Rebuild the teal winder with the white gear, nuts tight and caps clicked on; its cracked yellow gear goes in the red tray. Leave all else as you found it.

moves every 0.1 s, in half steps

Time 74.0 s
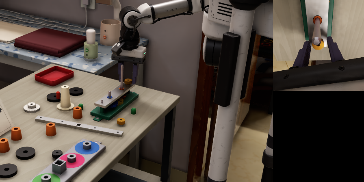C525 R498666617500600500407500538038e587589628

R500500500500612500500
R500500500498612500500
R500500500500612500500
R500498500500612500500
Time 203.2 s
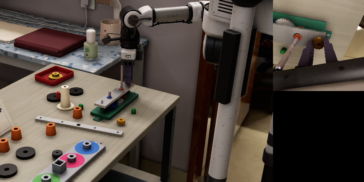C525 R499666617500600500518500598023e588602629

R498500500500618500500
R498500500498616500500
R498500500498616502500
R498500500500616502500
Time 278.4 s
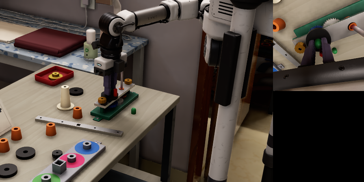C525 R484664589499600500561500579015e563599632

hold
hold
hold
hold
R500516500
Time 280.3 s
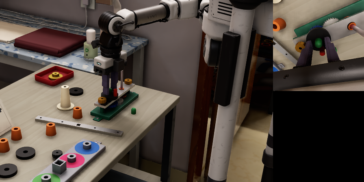C525 R483662589500600500561500579028e563598632

R492458501
R480456502500500500513
R454470504
R428488506
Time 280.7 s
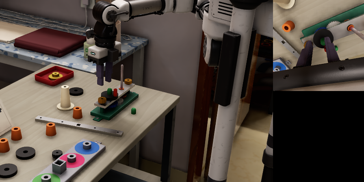C525 R477655590500600500561500579033e559594632

R404498508e413508491
R392502509
R392506509
R402512508
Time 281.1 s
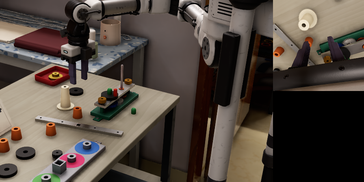C525 R455655592500600500561500579041e540595629

R426522506
R450526504
R476520502
hold
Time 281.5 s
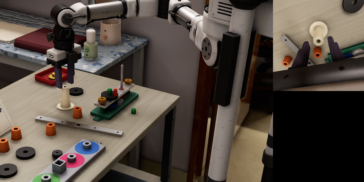C525 R446660592500600500561500579041e531597626

hold
hold
R500506500
R498514500
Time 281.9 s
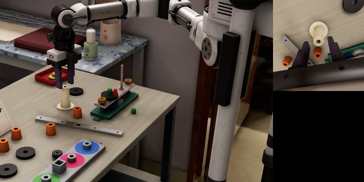C525 R446660592500600500561500579041e531598626

R500526500
R500536500
R500536500
R500526500
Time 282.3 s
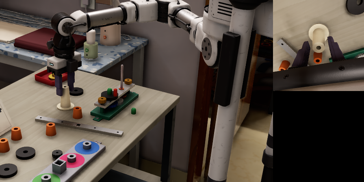C525 R446667592500600500561500579041e530601626

R500512500
hold
R500500500
R500500500500500500460
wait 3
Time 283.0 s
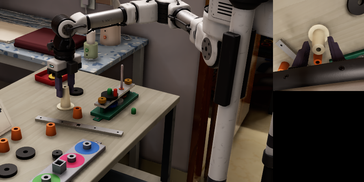C525 R446668592500600500562500579037e530601626

hold
hold
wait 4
R500492500
R500480500
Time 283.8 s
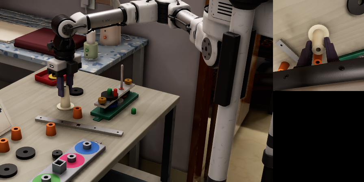C525 R446667592500600500562500579027e530601626

R504464502
R510448503
R523432508
R537424513
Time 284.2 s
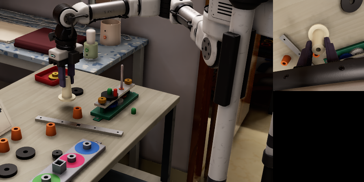C525 R449657593500600500562500579027e533596627

R554418518
R566418523e569466515
R576418526
R578420526
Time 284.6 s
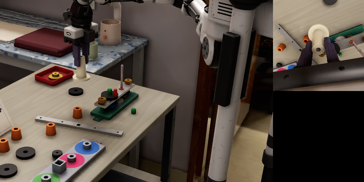C525 R462640597499600500562501579027e547588629

R580426526500500498500
R580438526
R580456526
R576470526
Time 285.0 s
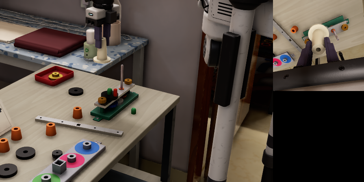C525 R478627602499600500562501579027e564582630

R570488522
R560502519
R543518515
R527528510e530526502
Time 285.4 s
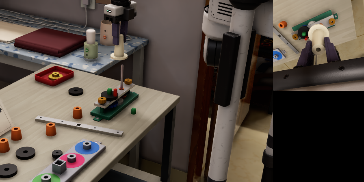C525 R490626606499600500561501579027e578584629

R512530505
R506522502
R502510500
hold
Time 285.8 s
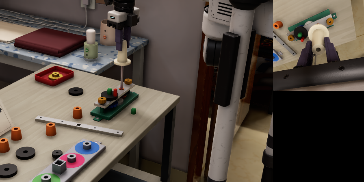C525 R493631607500600500561500579027e580588629

hold
R498508498
R498514496
R500518498
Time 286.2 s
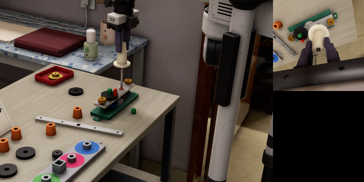C525 R493633607500600500561500579027e579588630

R500520500
R500532500
R500544498
R500558498
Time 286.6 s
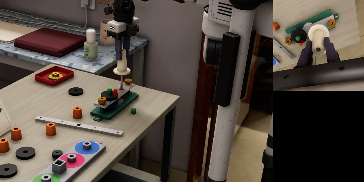C525 R493641607500600500562500579027e580591630

R500568500
R500564498
R500552498
R500536498
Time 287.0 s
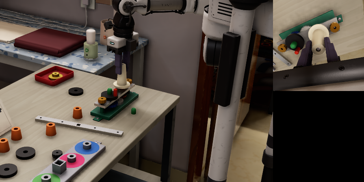C525 R493653607500600500562500579027e580597631

R498524498
R498512498
hold
hold
R500502498500500500514
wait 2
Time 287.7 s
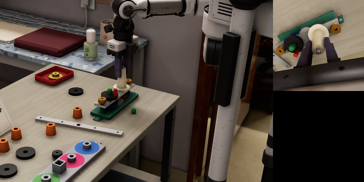C525 R493655607500600500562500579027e580598631

hold
hold
hold
hold
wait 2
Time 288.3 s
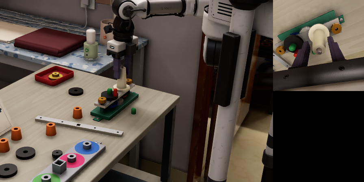C525 R493655606500600500562500579041e580599631

R500488502
R500474500
R500452500
R502438498500498500488
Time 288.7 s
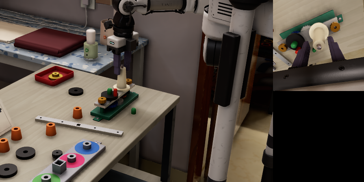C525 R493650606500600500562500579041e580596630

R507440489500496500500e504478498
R514458475500494500500
R526486454500490500500
R535510437500484500500
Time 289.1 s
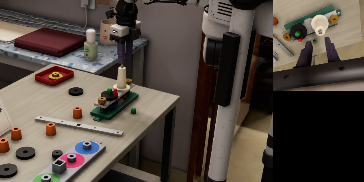C525 R495641603500600500559500581029e582592630

R540540429500482500500
R539564431500484498500
R528586448498488498500
R515594467498492500500
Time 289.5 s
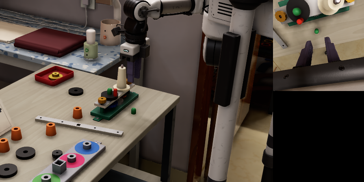C525 R503653588500600500548500588029e583597630

R507592485
R504582494
R500562498e500542500
R498540500e500532500
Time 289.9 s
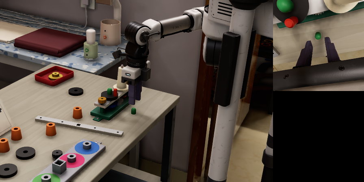C525 R504671586500600500547500588029e583606630

R498518500e498512500
R500506500
hold
hold
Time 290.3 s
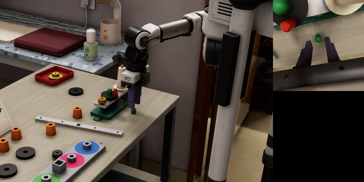C525 R504673586500600500547500588029e583608630

R500504500
R498510500
R498520500
R498526500
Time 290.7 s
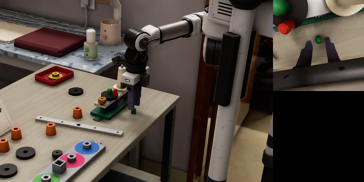C525 R504675586500600500547500588029e582609630

R500526500
R500520500
R500512500
R500504500
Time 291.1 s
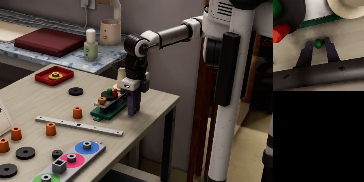C525 R504680586500600500547500588029e582611630

hold
R500500500500500500471
R500500500
hold
hold
